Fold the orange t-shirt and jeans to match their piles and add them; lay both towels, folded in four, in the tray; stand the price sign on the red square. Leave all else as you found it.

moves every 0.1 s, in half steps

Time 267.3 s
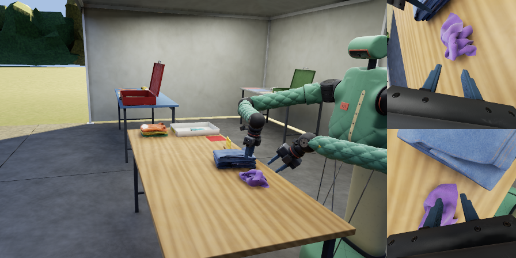C514 R579636620488599511564499577037e596580740 L597629567446571544567569471042e718582456

R498550504502500503500 L484540516502512529500
R499554503503500505500 L480542518502512529500
R499550503 L483542519503512526500
R499544503502502503500 L485536518504510523497
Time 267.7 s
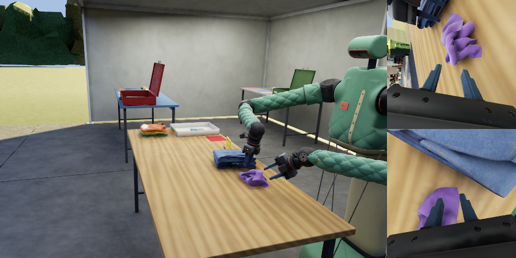C514 R578646620486598513564499577034e597584738 L594637570438560550551580468042e720589458

R500534504 L488526516503508517497
R500522504 L493516513500504512497
R499508503 L497506506499502507500
hold
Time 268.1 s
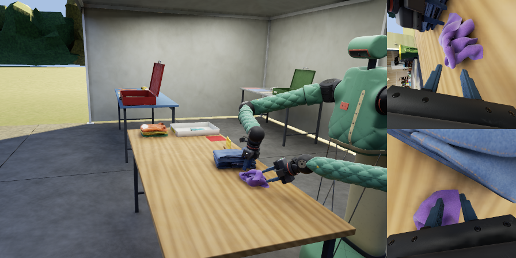C514 R578652620485598514565500576034e598587738 L592642572434553553541585466039e721594460

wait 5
R502498503
L500496504
hold
hold
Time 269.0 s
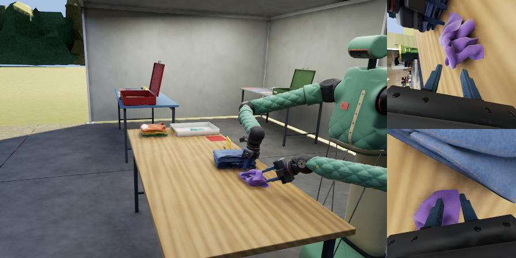C514 R578652620485598514565500576034e598587738 L591642572434553553541585466039e721594460

hold
R501500502 L498500505
R501502502 L495502507
R499506503 L493504511
R498508501 L491506512
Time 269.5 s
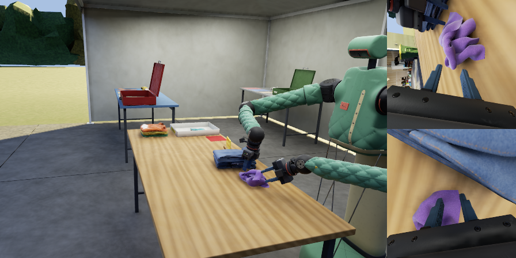C514 R578653620485598514565500576034e598587738 L590642573434553553541585466039e719595461

R500510500 L489508513
R500508500 L489508513
R501508502 L489506513
R501508502 L489506513
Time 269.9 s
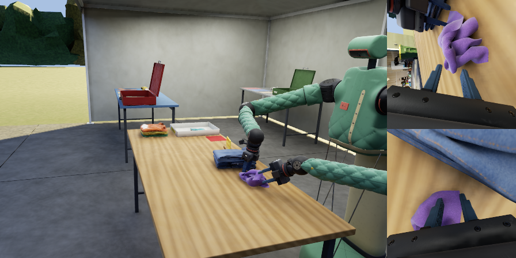C514 R577656620485598514565499576034e598589738 L587645576434553553541585466039e716597463

R500508500 L489506513
R500510500 L489506513500500500497
R500508500 L490506510
R501506502 L493504511
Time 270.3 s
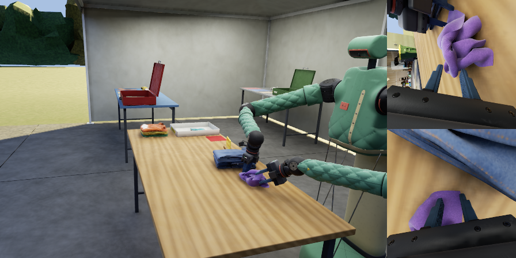C514 R577658620485598514565500576034e599590737 L584647578434553553541585466036e713599464

R501504502 L494502510
R501506502 L497502506
L498500504
L499498503
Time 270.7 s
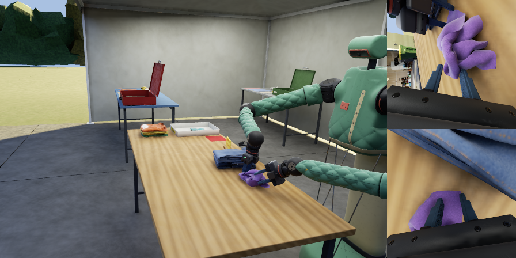C514 R577658619485598514565500576034e599590737 L583648579434553553541585466036e712600466

hold
hold
R501506502499500503496 L501498502500500500497
R498506501499500503490 L501498502500500500492
R497506499500500500490
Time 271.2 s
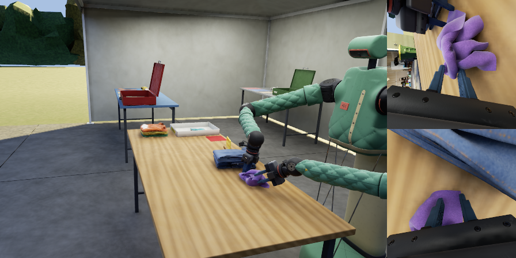C514 R577658619484598514565500576025e599590737 L583648579434553553541585467028e711600466

R499506498500500500497 L503496501500500500497
R499506498
R499506498498500501494 L501496502500500500496
R499506498
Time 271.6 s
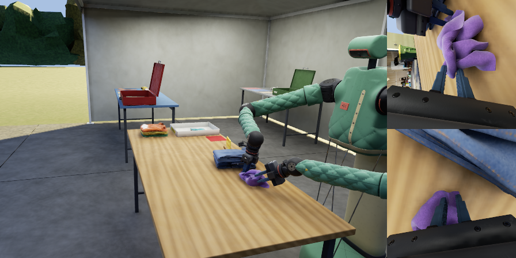C514 R576658618484598514565500576019e598590736 L583648579434553553542585467021e712600465

R498506501500500500497 L502498503500500500494
R497506499
R497506499500500500496 L501498502500500500497
R499506498
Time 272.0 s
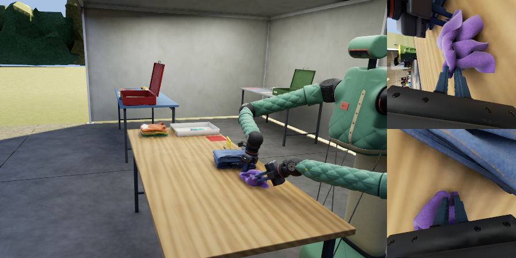C514 R576658618484598514564499576013e598590735 L583648579434553554542585467013e712600465

R499506498498500501494 L502496503500500500494
R496506498498500501494e496500489 L502496503500500500494
R496506498 L501498502498500501495
L501498502
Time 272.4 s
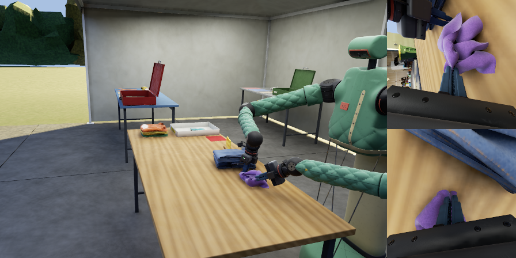C514 R575658617484598514564500576004e597589734 L583648579434553553541585466003e712600465

hold
R500506500
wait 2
R501498502 L501492502
R501488502 L500484500
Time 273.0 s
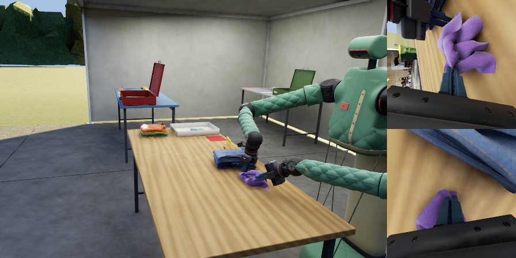C514 R575658617484598514564500576004e597589734 L583647579434553553541585466003e711600465

R501474502500502500495 L502476499
R503462501 L503472498
R503460501 L503470498
R503464501 L501470497
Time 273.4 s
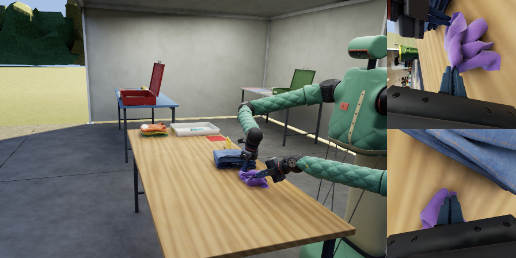C514 R575652617484598514565500576003e597587734 L583642578434553553541585466003e712597464

R501466502498502501500 L498474497501496493500
R499466503497504499500 L500476496499494487500
R498468504496506498500 L501476497497494483500
R498470504496506498500 L502476496497494483500
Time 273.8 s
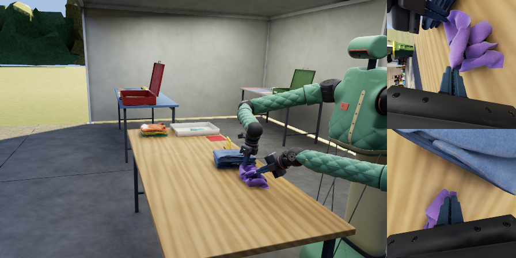C514 R574645617486598513567500574003e596584735 L583637576437559551549581468003e709593463

R498470504496506498500 L502478496497494483500
R498470504496506498500 L503478494497496483500
R496472505497506499500 L503478494497496483500
R496474505499506498500 L503478494497494483500
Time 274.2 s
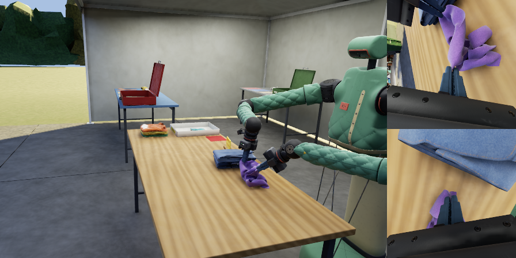C514 R573639617487599511570501571003e596583737 L583633575443567547560574469003e706588462

R496476505498506497500 L503482494497494483500
R495478503497506499500 L503484494498496485500
R497484502497504499500 L502488496499496489500
R499488503 L502492499499498494500
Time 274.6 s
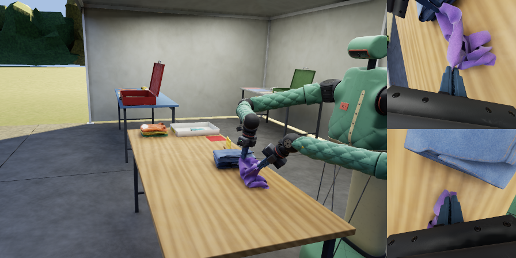C514 R572635618489599510573501568003e596581737 L583630573448573545569566470003e704584462

R499494503500502500500 L503496501
R501496502 L503496501
hold
hold
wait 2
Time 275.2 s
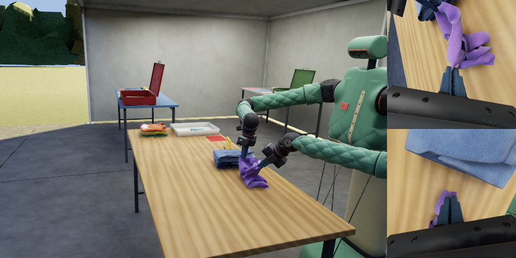C514 R572634618490599510574501568003e596581737 L583629573449574545569566470003e704584462

R498488501498502501500 L499490498499496494500
R496478500497504499500e496492493 L497480495497492490500
R491466500497508499500e494486494 L495470491497488486500
R488460500497510499500 L493466488495486482500
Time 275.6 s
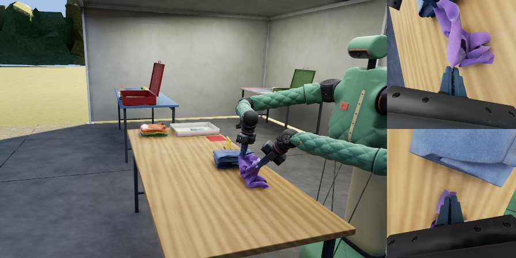C514 R570630617490599509576502565003e595579737 L583626571452578541575560474003e701581463

R486456499496510498500 L492462486494486478500
R486454499496510498500 L490458487494486478500
R484454500497510499500 L489460488494486478500
R483454498497510499500 L489460488495484480500
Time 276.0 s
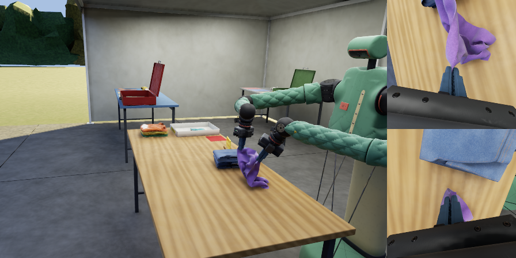C514 R567621617492599507580502559003e594575737 L580618568461586533586546480003e694575464

R482454496496510498500 L488458486494484481500
R482454496496510498500 L487458489494486481500
R480454497497510499500 L485458490495486480500
R480454497497510499500 L485458490495486480500
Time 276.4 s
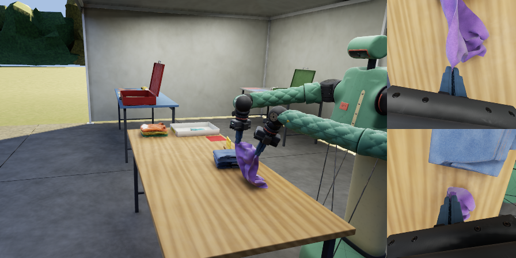C514 R562611616494600505585502553003e593572735 L577609565471592526594532490003e687568467

R482452496497510499500 L485458490494484481500
R480454497497510499500 L483456491493484483500
R479452496497510499500 L482456492492484486500e458466524
R478450494497510499500e490476478 L481456490490482487500
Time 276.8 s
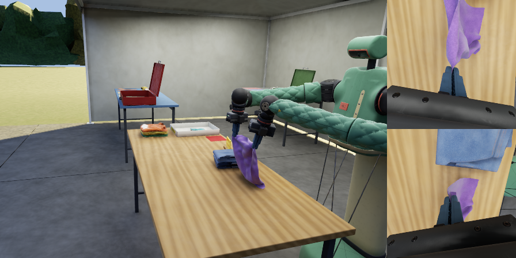C514 R557601615496600504589502546003e592568733 L573601562481596519598519500003e679561471

R475452493496510498500e489460481 L479454491491482489500
R475450493496510498500e488450479 L478452489491482489500
R474452494499510498500e490460478 L476454490490482487500
R473452492499508498500 L476452490490482487500
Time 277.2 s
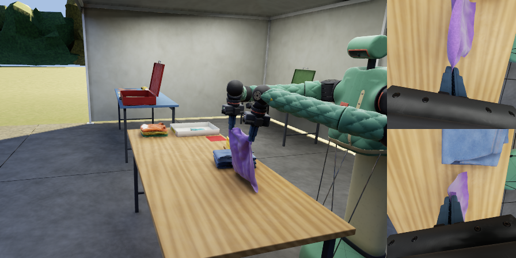C514 R551591613498600502592501540003e590558731 L567591560488599510599510513003e672553476

R470450492497510499500 L474452490491482489500
R473450492497510499500e491468473 L474454490491482489500
R475454493497508499500e493450476 L477456492492484491500e470488524
R478458494497508499500e492460474 L480460493493486492500e464480534
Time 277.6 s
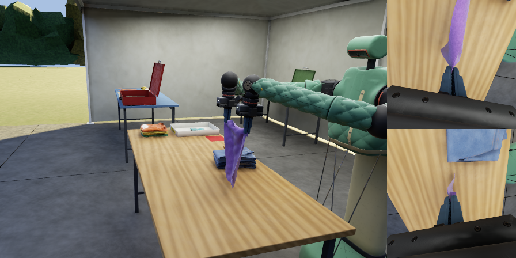C514 R544581611499600501594500534003e589549728 L561581558496600503597503525003e665546482

R484468495499506498500 L485468494493490492500
R489480497500504500500 L489476497495494496500
R495488498 L495488498499496498500
hold
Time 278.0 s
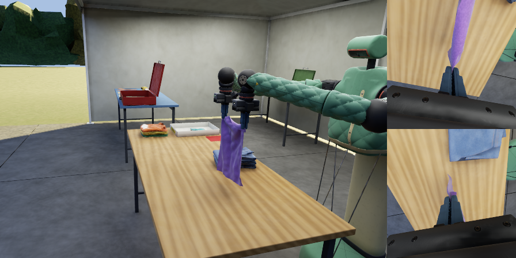C514 R541577610500600500595500530003e588546726 L558577557500600500595500530003e661542485

hold
hold
hold
hold
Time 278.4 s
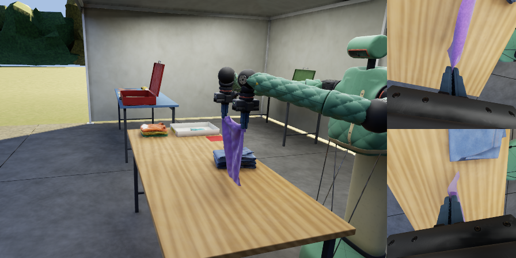C514 R541577610500600500595500530003e588546726 L558577557500600500595500531003e661542485

R503498498 L503498498
hold
hold
R503496501
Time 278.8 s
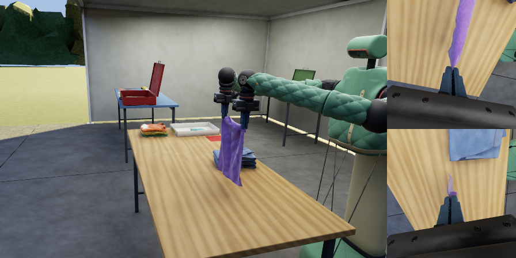C514 R541577610500600500595500530003e588546725 L558577556500600500595500531003e662542485

hold
hold
hold
R500496500 L500496500
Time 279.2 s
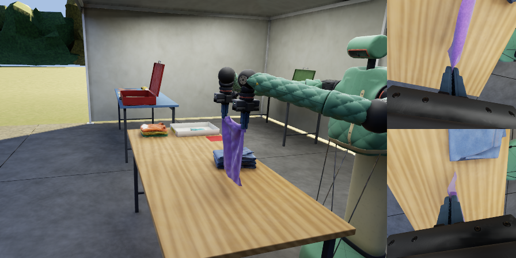C514 R542577610500600500595500530003e588546725 L558577556500600500595500531003e662542485

R489498497 L489498497498500501500
R475502493499500503500 L475502493499500503500
R458506487498500504500 L460506486498500505500
R446510482497500506500 L446508482498500505500
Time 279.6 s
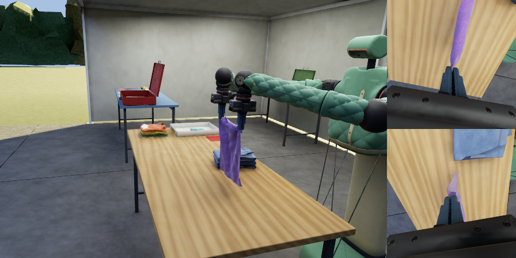C514 R536578608499600500595501531003e587546722 L553578554498600499595502530003e659543487

R441510481498502508500 L441510481497500506500
R440508483498502508500 L441510481498500508500e466504538
R442508482498500508500e493502447 L443508480498500508500e468504537
R442508482498500508500e491502448 L442506482498500508500e467506539
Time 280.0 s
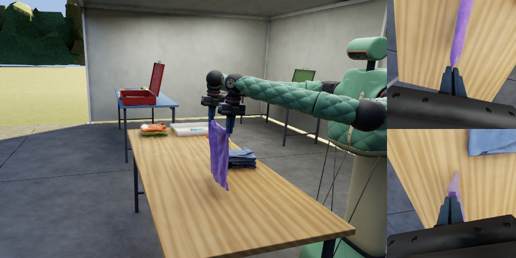C514 R522582604494600498595506530003e586547715 L539581550494600498595506530003e655543492

R441502481498500508500e493500442 L442506482498498508500
R443512484498500508500 L444512481498498508500
R447506484498500508500 L448508481497500506500
R456506488 L455504486497500506500
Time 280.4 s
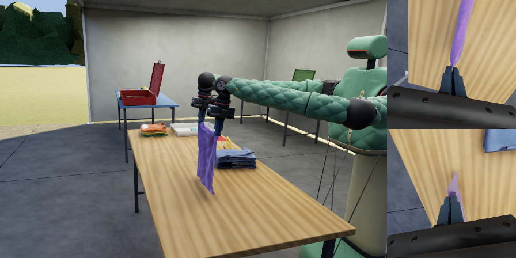C514 R509583600489599497595511530003e585546707 L526584546489599497595511530003e649543499

R467504491498500505500 L469502490498500505500
R478500494 L480500493
R492498498 L491498496499500503500
hold
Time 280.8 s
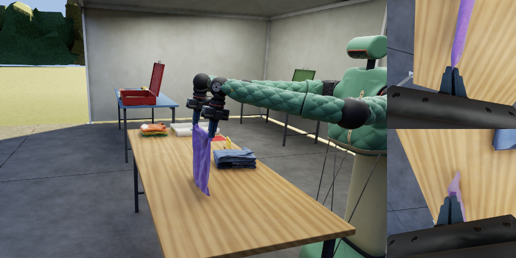C514 R503584598487599496594513530003e585546703 L520584544487599496594514530003e647543502

L503496501
hold
hold
B500499500
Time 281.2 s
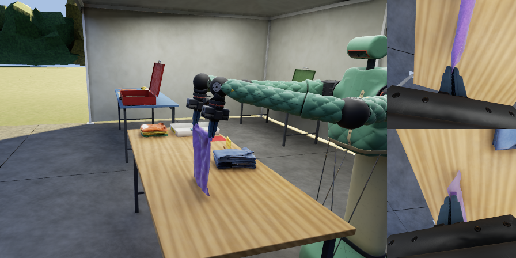C514 R503585598487599496594514530003e585546703 L520584544487599496594514530003e647543502

B501495500
B502489500
B503483501
B504478501
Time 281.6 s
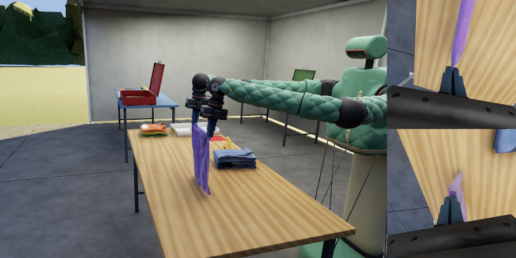C514 R501584601487599496594514530003e583546707 L519584547487599496594514530003e645543506

B505472500
B505467500
B506462500
B507456500
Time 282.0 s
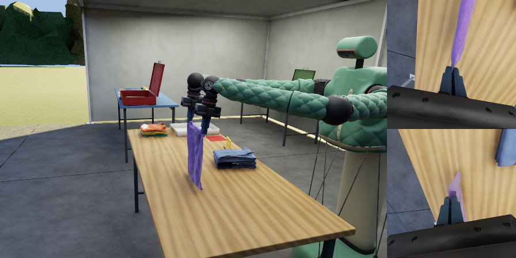C514 R495584615487599496594514530003e577546720 L512584560487599496594514530003e639543519

B508453500
B509450500
B509446500
B510442500
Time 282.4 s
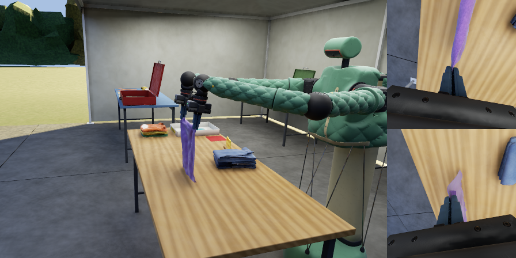C514 R485585634487599496594514530003e566546740 L502585580487599496594514530003e629543539

B510441500
B510438500
B511437500
B511437500
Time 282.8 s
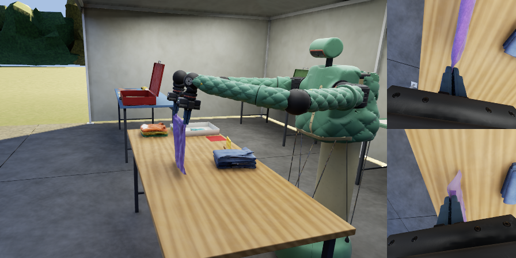C514 R474585656487599496594514530003e554546764 L491584601487599496594514530003e616543563

B511436500
B511437500
B511437501
B510438501
